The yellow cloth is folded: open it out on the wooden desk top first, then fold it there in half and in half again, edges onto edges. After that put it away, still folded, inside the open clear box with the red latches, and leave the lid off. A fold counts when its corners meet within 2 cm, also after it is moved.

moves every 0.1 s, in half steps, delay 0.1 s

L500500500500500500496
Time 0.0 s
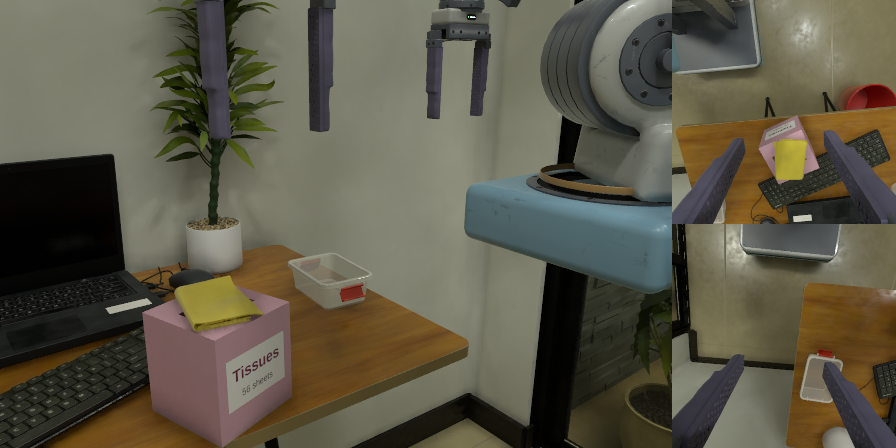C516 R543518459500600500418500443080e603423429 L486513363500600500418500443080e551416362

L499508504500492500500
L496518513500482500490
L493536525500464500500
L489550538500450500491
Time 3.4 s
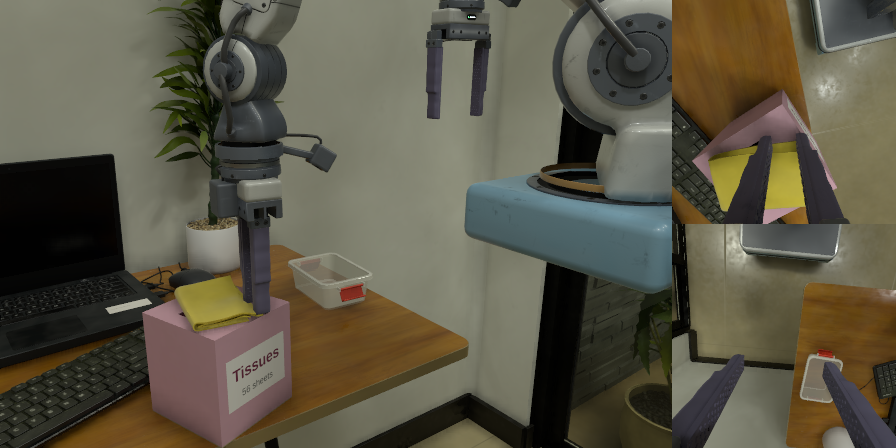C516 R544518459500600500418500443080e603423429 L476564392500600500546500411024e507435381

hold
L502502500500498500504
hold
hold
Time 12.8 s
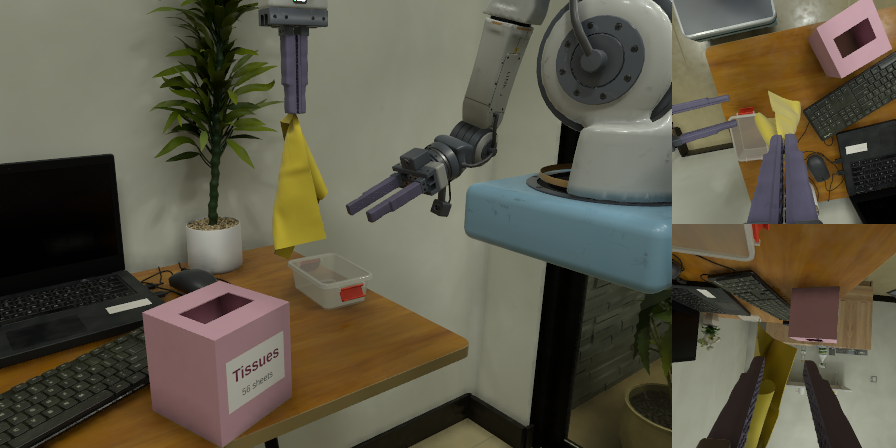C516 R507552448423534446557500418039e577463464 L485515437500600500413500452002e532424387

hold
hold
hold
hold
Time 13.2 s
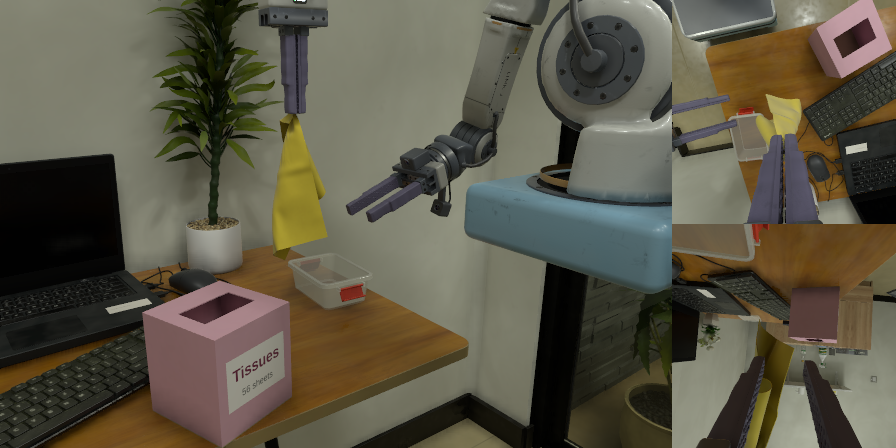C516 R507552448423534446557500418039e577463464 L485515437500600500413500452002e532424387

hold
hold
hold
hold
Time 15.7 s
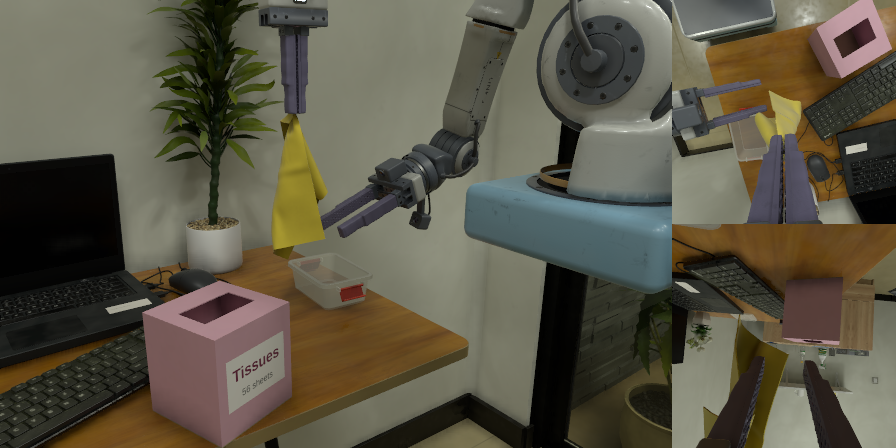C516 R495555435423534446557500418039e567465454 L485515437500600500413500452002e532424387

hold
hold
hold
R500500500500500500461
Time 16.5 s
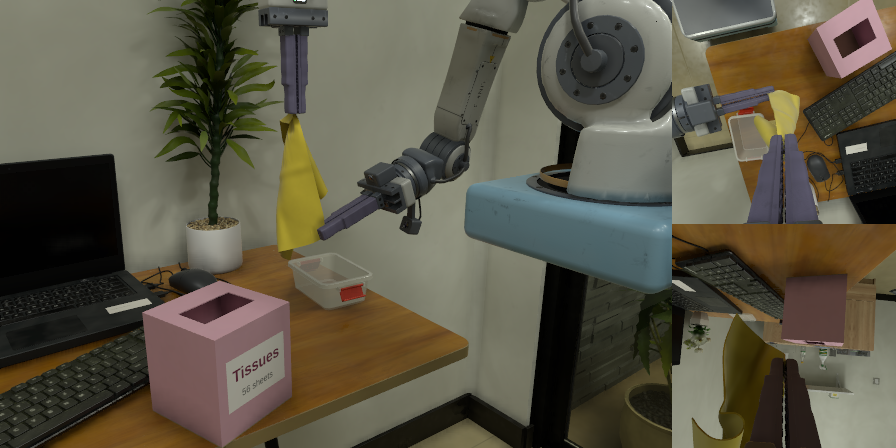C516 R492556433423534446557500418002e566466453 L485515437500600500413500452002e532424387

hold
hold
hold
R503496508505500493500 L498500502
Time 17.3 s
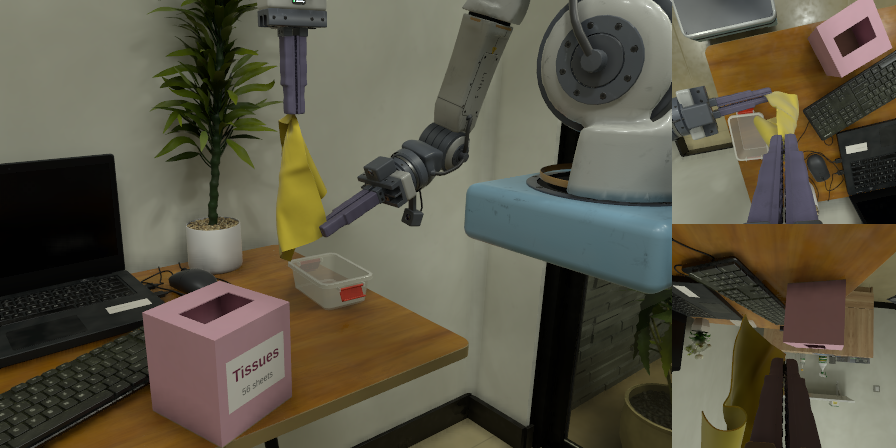C516 R494555436426542448557500418002e569461452 L484515438500600500413500451002e531425388

R523490551520500469500 L490512515
R526490559524500467500 L488516516500496500500
R527488563526500464500 L488520518
R529488569525500462500 L488526518502496500500
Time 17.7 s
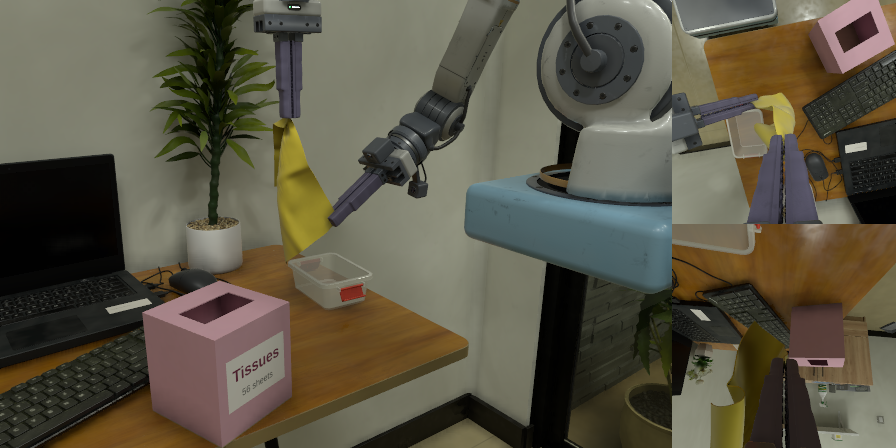C516 R497553444435561454557500418002e574453451 L482517441500600500414500449002e529427391

R528486573527500462500 L488532520
R528486573527500460500 L486538520500496500500
R526486573527500460500 L486542520500496500500
R524486572527500460500 L486548520500496500500
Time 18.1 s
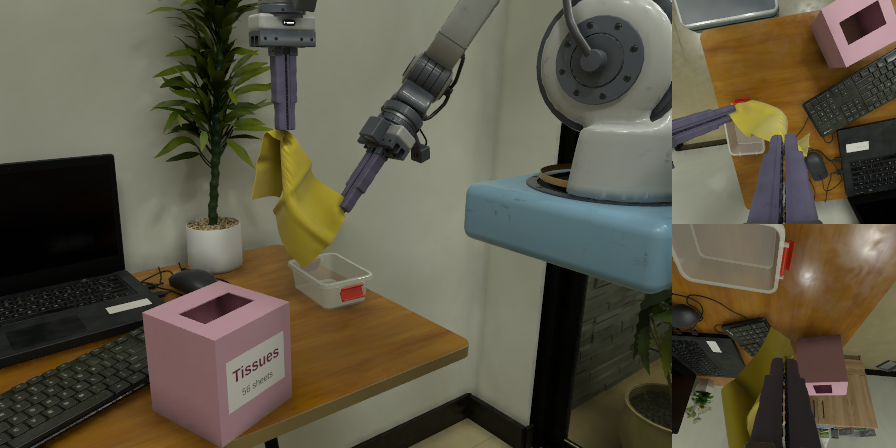C516 R502551456450579464558499418002e577448450 L480522444500600500415500447002e525430395

R519488570529500460500 L486552518500496500500
R515492565529502460500 L486558518
R510496559527502462500 L486560518500496500500
R505500552526502464500 L488562518
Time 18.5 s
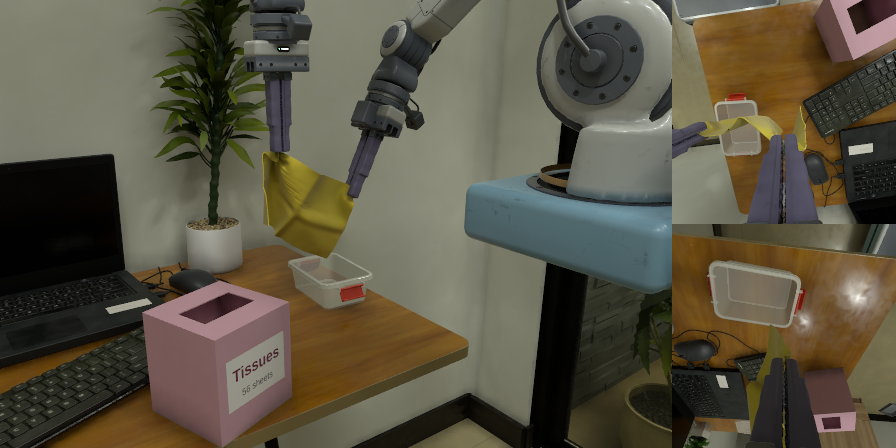C516 R505549467470593478558499418002e575449449 L478531447500600500416500446002e521434400

R502504546524500467500 L488562518500496502500
R499510540524500467500 L490562515
R499514534522500471500 L490560513502496500500
R496516529519500473500 L491554511
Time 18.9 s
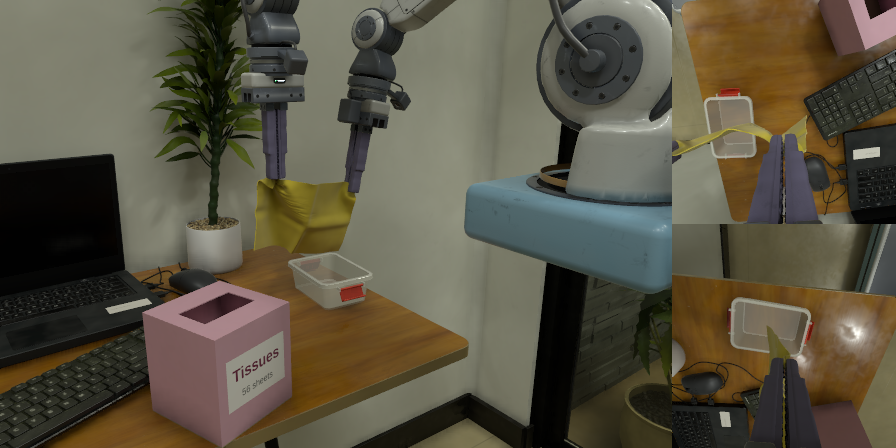C516 R505550474488599491558500418002e569456448 L476542450500600500417500444002e517440404

R495516523515500478500 L491548511
R496512515510500485500 L495532509
hold
hold
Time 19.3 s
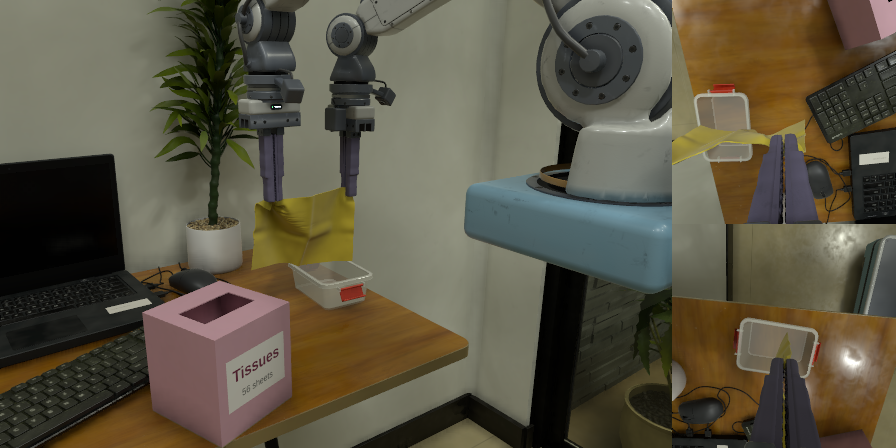C516 R504553478500600499557499418002e565463448 L475549452500600500418501443002e515443407

hold
hold
hold
hold
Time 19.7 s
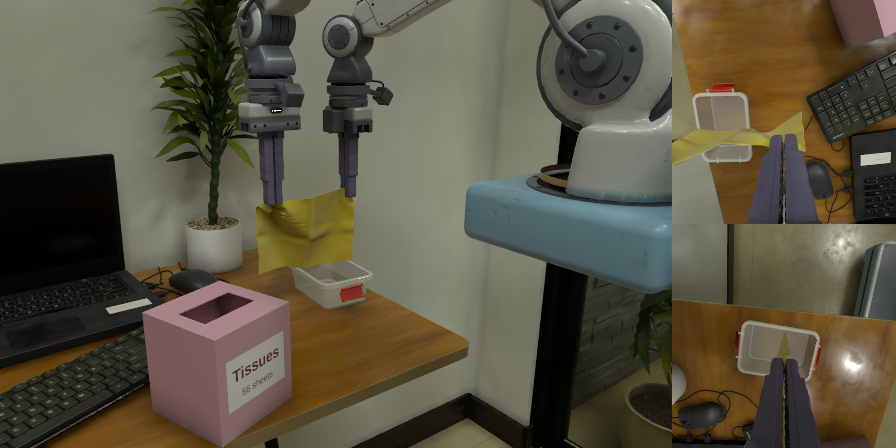C516 R504553478500600500557500418002e565463448 L475549452500600501418501443002e515443407

R508514487 L508514487
R517532476 L517532476
R527550460 L525552460
R534562451 L532564451
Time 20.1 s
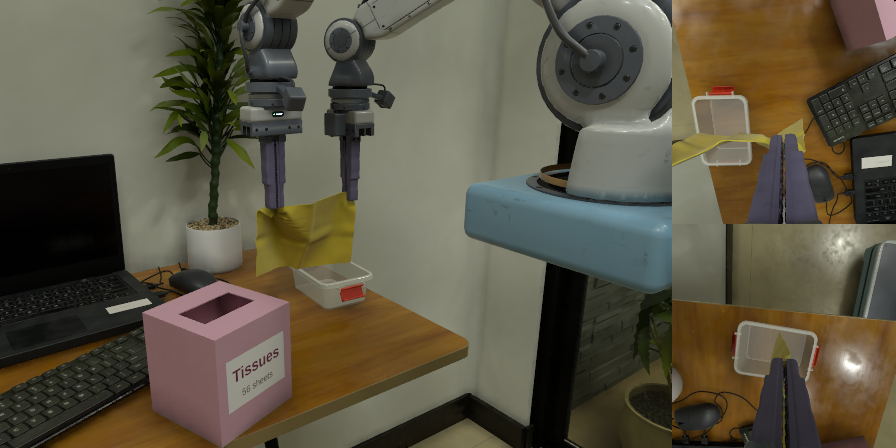C516 R505556476500600500557500418002e565461446 L476552449500600501418500443002e515443406

R537570447 L537570445
R539572444 L539572442498500500500
R539574442 L539574442
R539574442 L539574442
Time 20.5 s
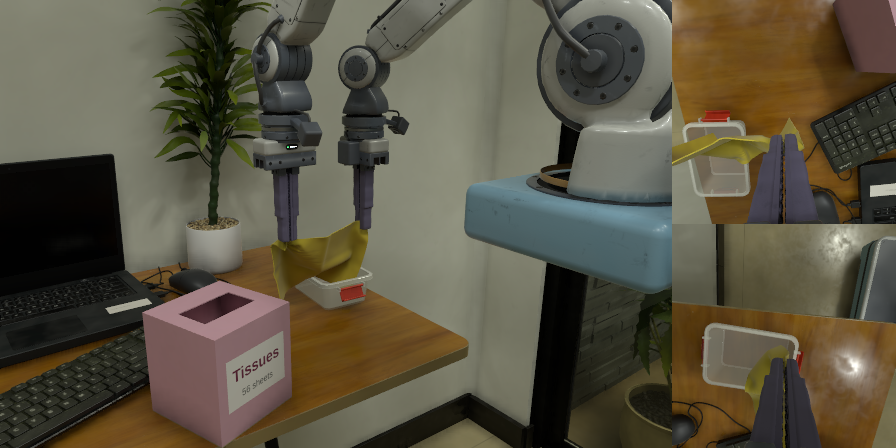C516 R511567467500600500557500418002e565459443 L482564441500600500418500443002e514444407

R541572442 L541572442
R541568440 L541568440
R542564440 L542564440
R542560438 L542560438
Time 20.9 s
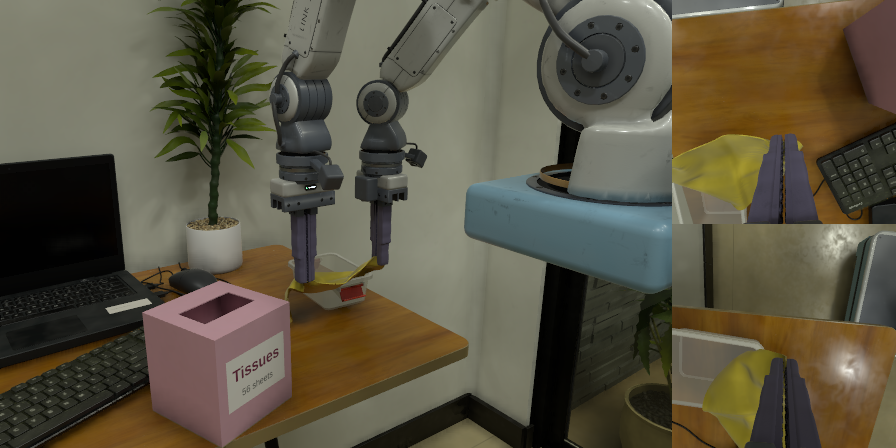C516 R518579458500600500557500418002e563460440 L489576431500600500418500443002e511447408

R544556436 L544556436
R546554435 L544552436
R546552433 L546552433
R544548436 L544550436
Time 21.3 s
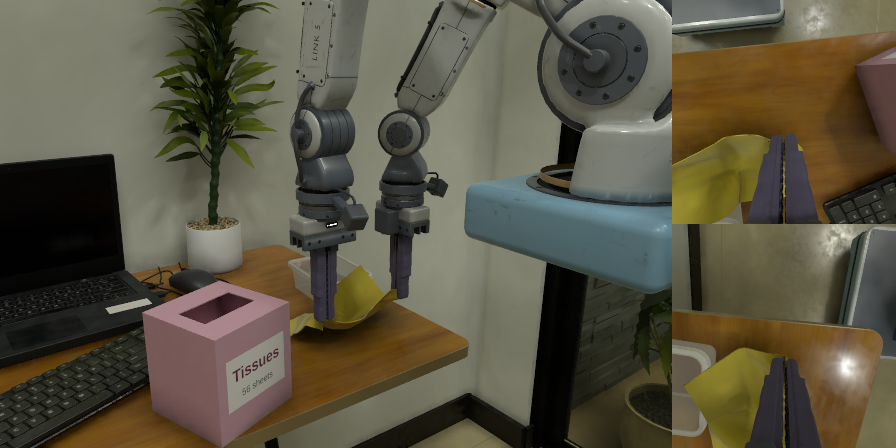C516 R525588447500600500557500418002e561462436 L496585421500600500418500443002e508451409

R542532438 L542548438
R539516442 L539542442
R534504451 L534534449
R529500458 L529526458
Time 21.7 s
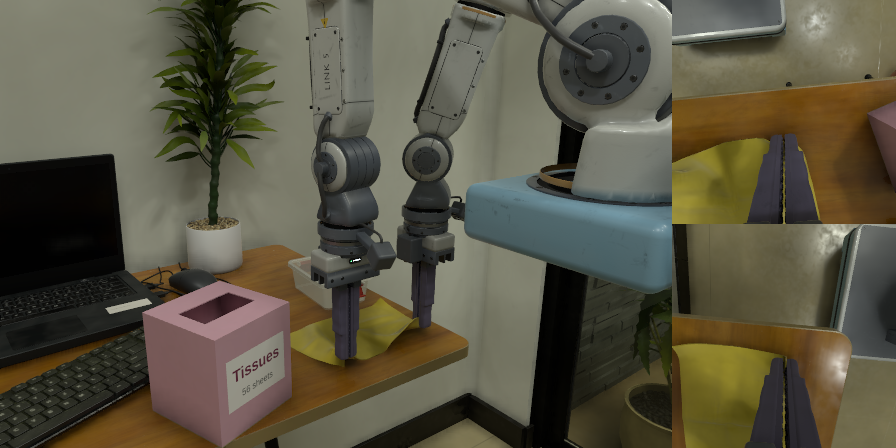C516 R532594437500600500557500418002e560462430 L503593411500600500418500443002e504457410

R519500473 L519516473
L510508487
hold
hold
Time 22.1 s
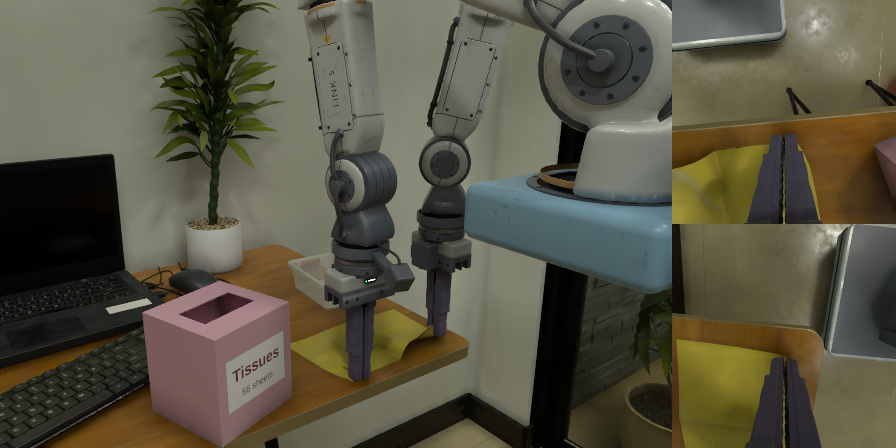C516 R536594433500600500557500418002e560461428 L506596406500600500418500443002e502459410

hold
R502500502 L502502500500500500510
R504500503 L500502500500500500516
R507500505
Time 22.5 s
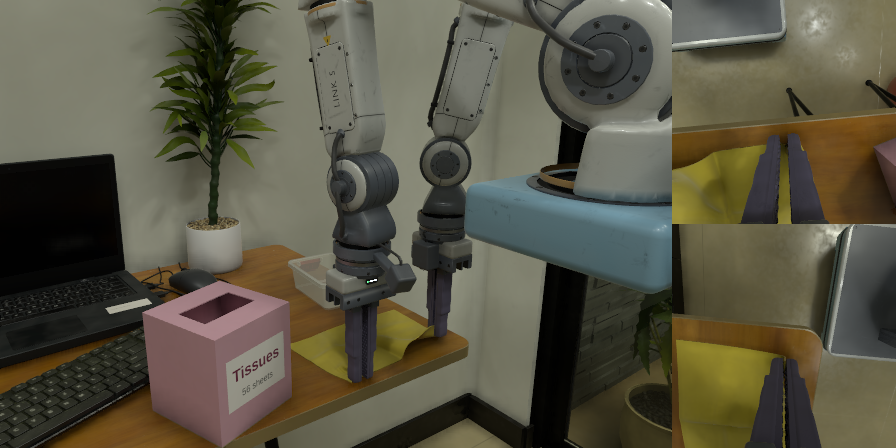C516 R536594433500600500557500418002e560461428 L506596406500600500418500443018e502459410

R509500505500500500518 L500502500500500500509
hold
hold
hold
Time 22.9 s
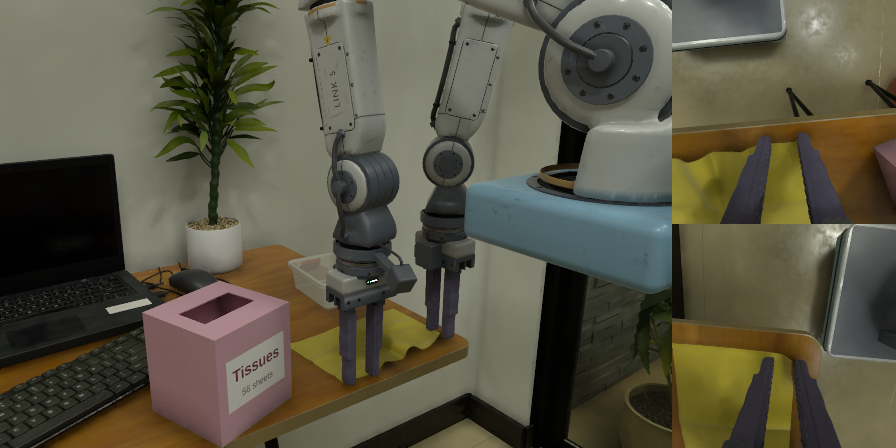C516 R537594434500600500557500418020e560461429 L506596406500600500418500443026e502459410

R502500500500500500505
R504500497
R507496493 L500498500
R510486487 L500482500
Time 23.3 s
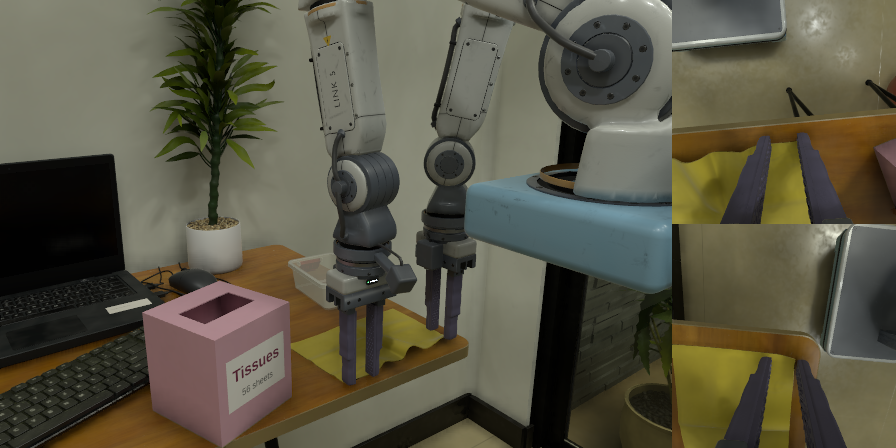C516 R537594433500600500557500418025e560460429 L506595406500600500418500443026e502459410

R514472482 L500462500500502500500
R516456486 L497444506500516500500
R515446494 L495440511500534500500
R503450510 L490454517500556500500
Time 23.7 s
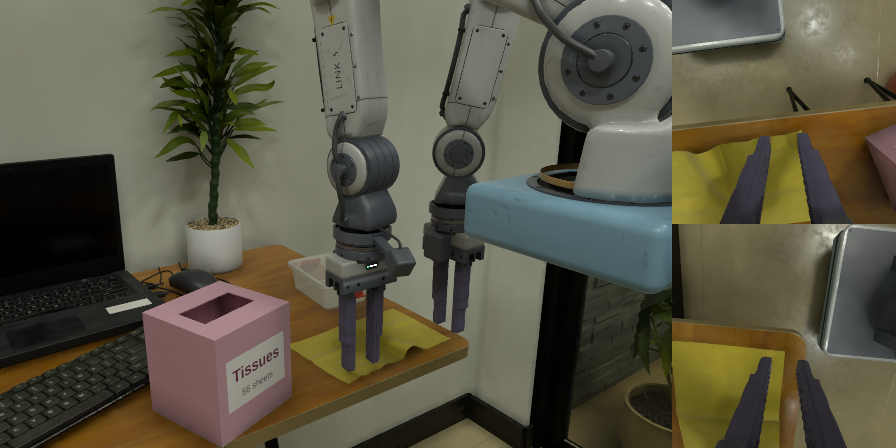C516 R540588431500600500557500418025e563454427 L506588407500600500414500449027e506451407

R489462524 L489474522500572500500
R476482531 L485490526500582500500
R468498534 L483498526500586500497
R464508533 L485502526500588500500
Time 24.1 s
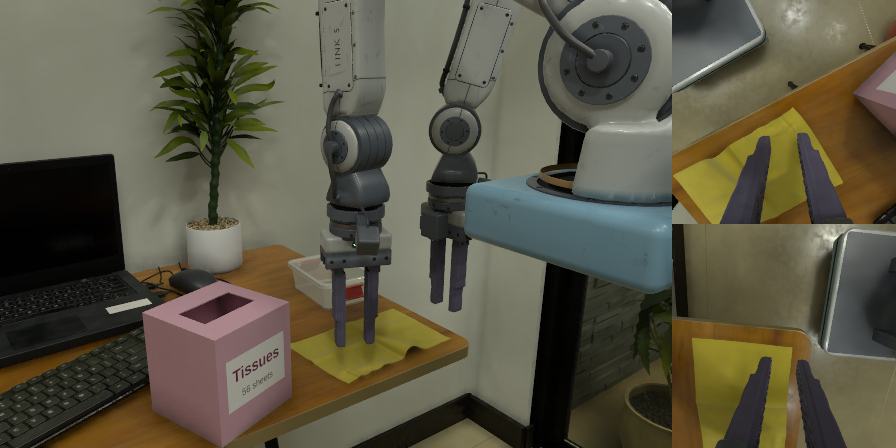C516 R537583435500600500557500418025e565452429 L504585411500600500400500490024e508448406

R464514533500500500497 L485504526500588500500
R466514531500500500497 L485504526498588500500
R469512526 L483502526500588500500
R480508517 L483502526500588500500
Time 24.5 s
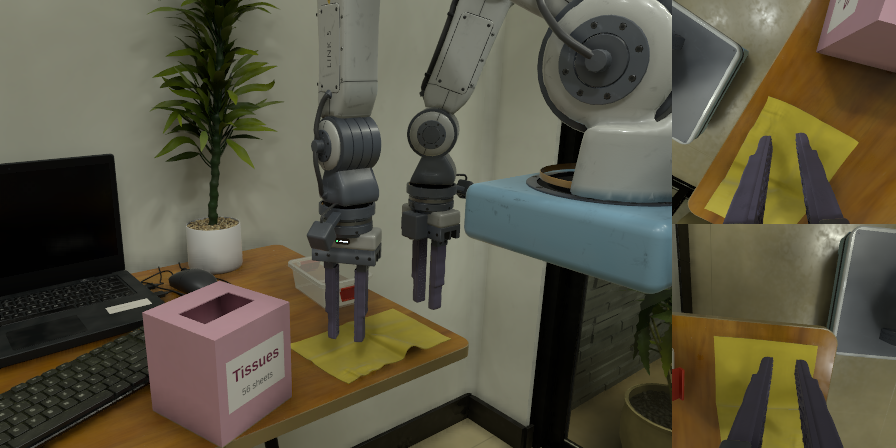C516 R531586440500600500557499418022e563456432 L501586415500600500408500540024e509449408

L485502526500586500500
L487502524500578498500
L488500520500564498500
L492500513502544498500
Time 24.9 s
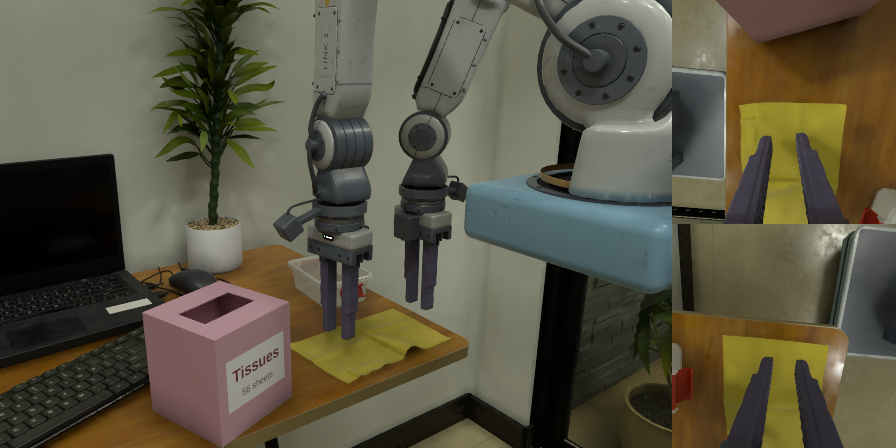C516 R530586441500600500558499418022e563457433 L499586419500600499435500576024e509450409

L497500506
hold
hold
hold
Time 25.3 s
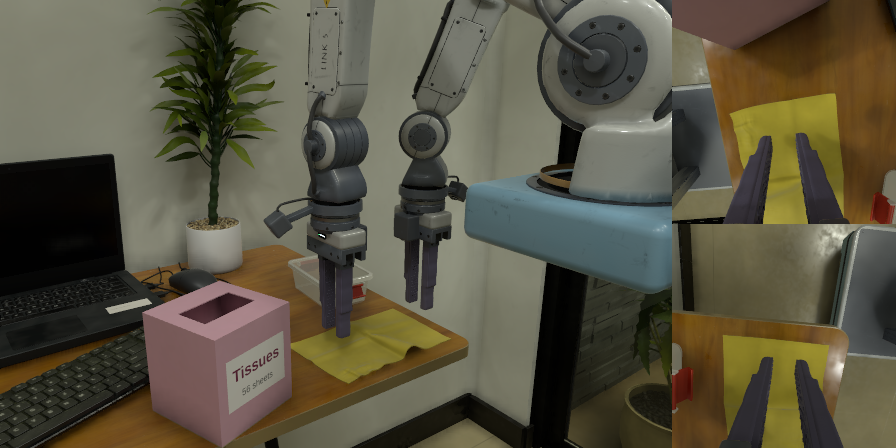C516 R530586441500600500557500418022e563457433 L498586420500600500443500582024e509450409

hold
R502510486 L513510488
R504520471 L523520477
R507532459 L534532465
R508540457 L535538463
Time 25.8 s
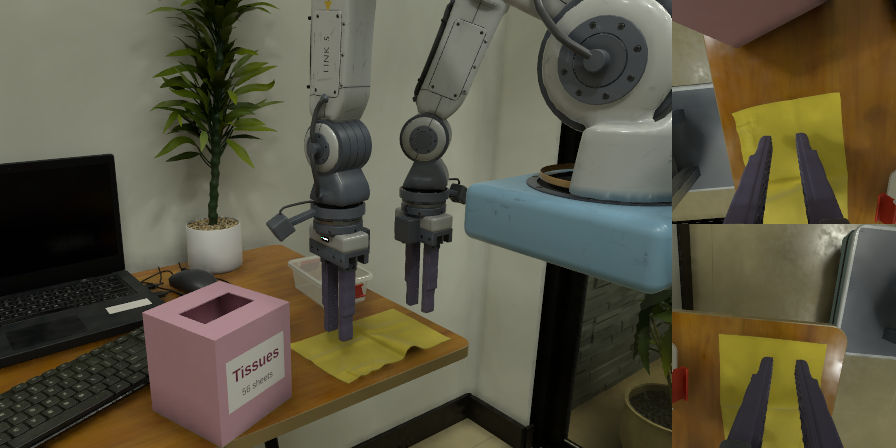C516 R530588439500600500557500418022e561459431 L501588418500600500443500582024e508452410

R508542467 L528542470
R504540481 L516540482
R501528492 L507530493
L502516498
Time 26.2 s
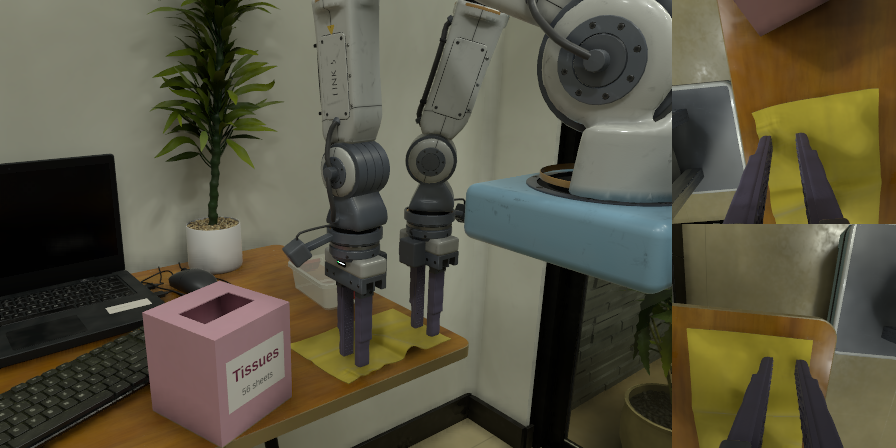C516 R531595434500600500557500418022e558463429 L505595413500600500443500582024e505458413

R502506500500498500500 L500506498500502500500
R504502503500496500500 L498502498500504500500
R507502505500494500500 L496502497500506500500
R507502505500492500500 L493502495500508500500
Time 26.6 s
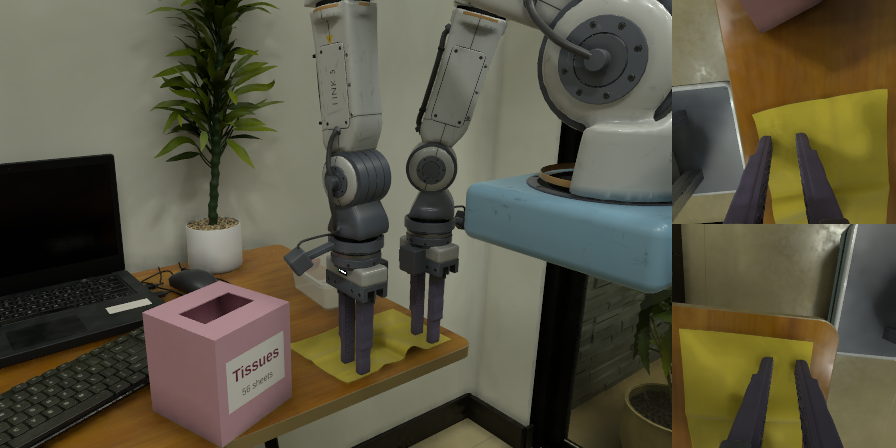C516 R531596434500600500559500419022e558464429 L505596413500600500444500583024e505458413

R507502505 L493502495500508500500
R506502503500494500500
L496502499498504500500
R504498501 L498500498
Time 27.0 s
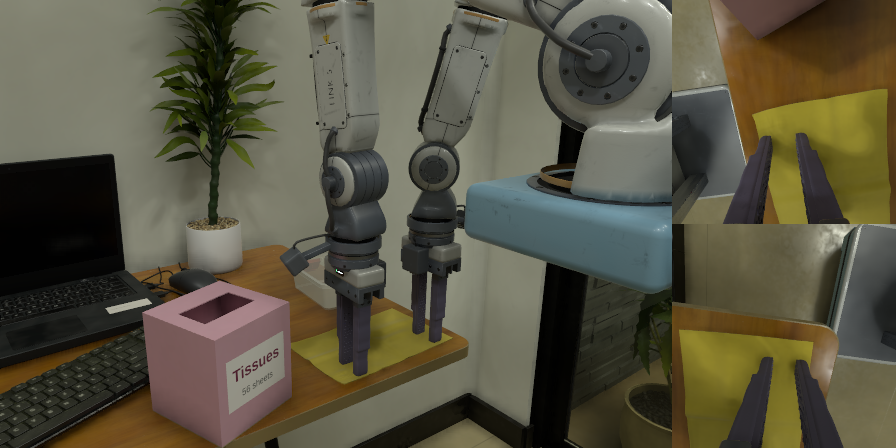C516 R532596434500600500561500421022e558463429 L504596412500600500447500585024e504458412

R502484502 L496484501
R499466506 L495466505500498500500
R485454520 L482454517500492500500
R472454534 L470454530500484500500
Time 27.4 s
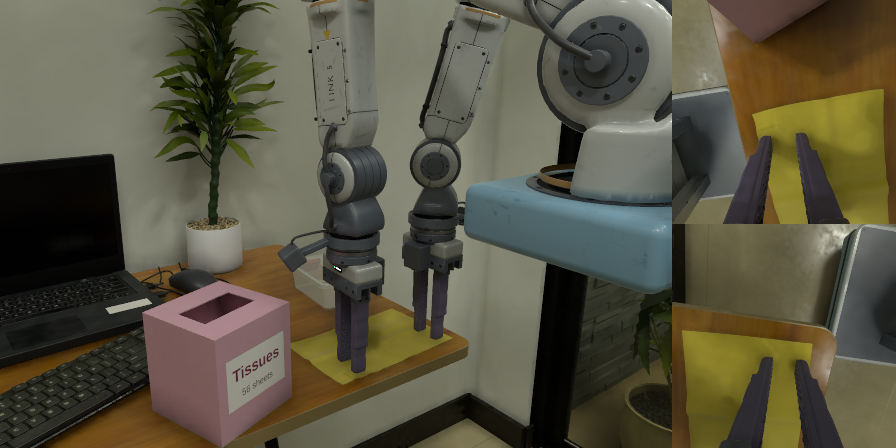C516 R532592435500600500562500421022e560460430 L503592413500600500447500585024e506454410

R465464541 L461464537500482500500
R467472539 L462472535500484500500
R477482527 L475482524500488500500
hold
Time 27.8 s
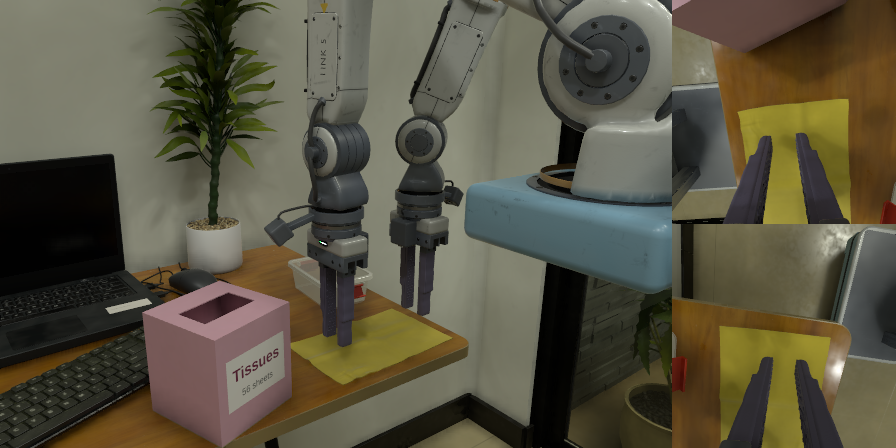C516 R527587441500600500562500421022e562459433 L497587418500600500440500580024e508451408

hold
hold
hold
R502514500 L498514498
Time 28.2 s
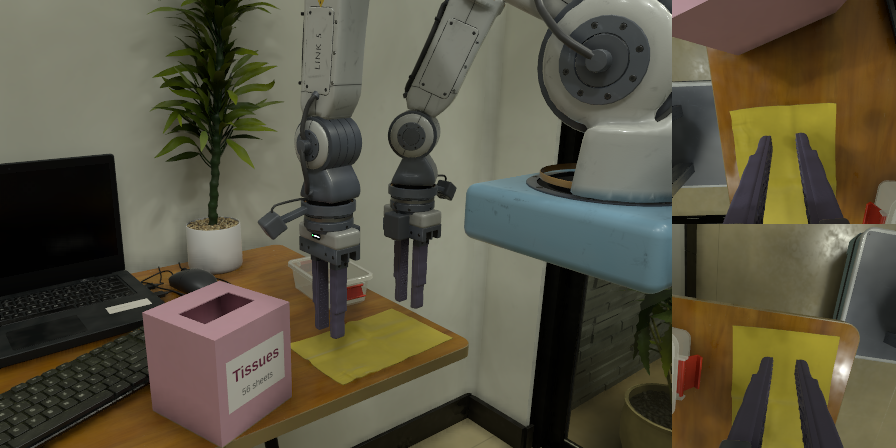C516 R526586442500600500562500421022e562459433 L496586419500600500438500579024e508450408

R502528500500502500500 L498528498500502500500
R504540499 L497540496
R502544500 L498544498
R502542500 L498542498
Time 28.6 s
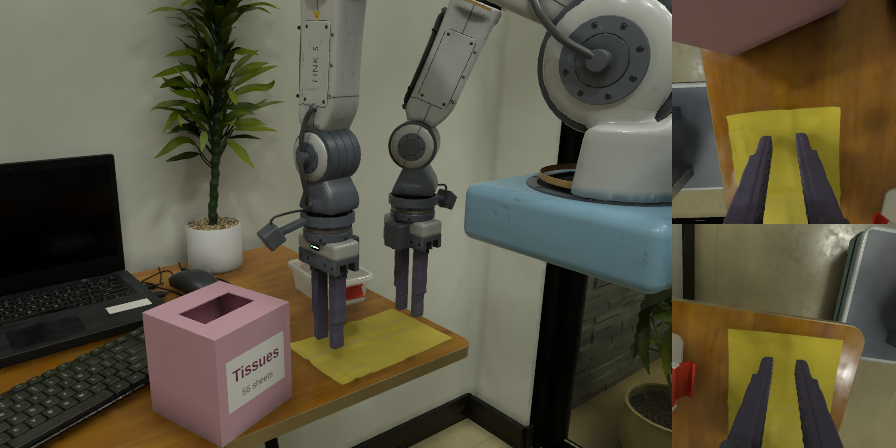C516 R526591442500600500561500421022e560463433 L496591419500600500439500579024e505455410

R502536500 L500536498
R500524500 L500522500
L500512500
R500504500
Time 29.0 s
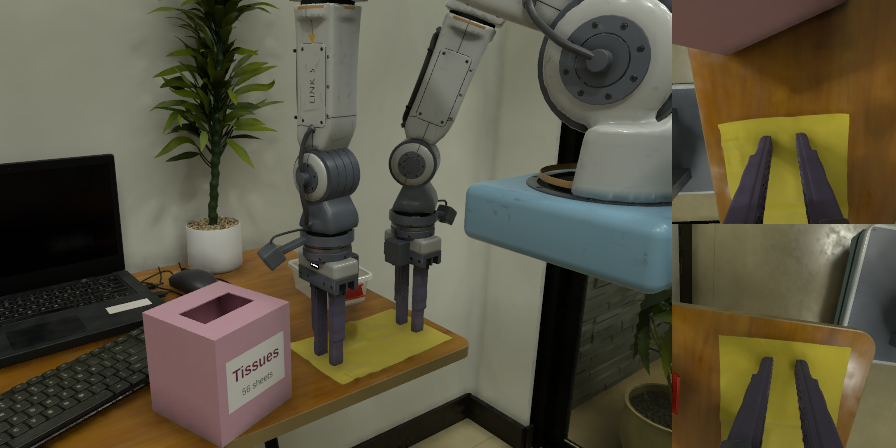C516 R527596442500600500561500421022e558466434 L496595418500600500439500579024e503459411

R500504500500500500497 L500504500500500500497
hold
L500504500500500500497
hold
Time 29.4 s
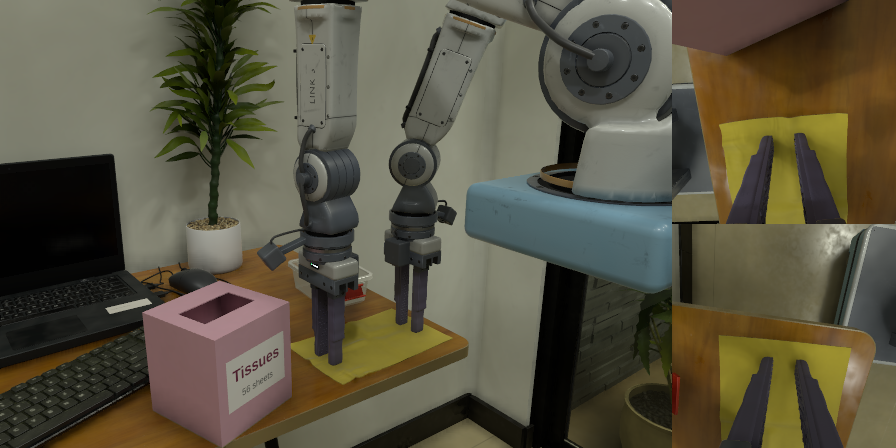C516 R527596442500600500561500421022e558466434 L496596418500600500439500579019e503459411

L500504500500500500497
hold
R502502500500500500497 L500504500500500500497
hold
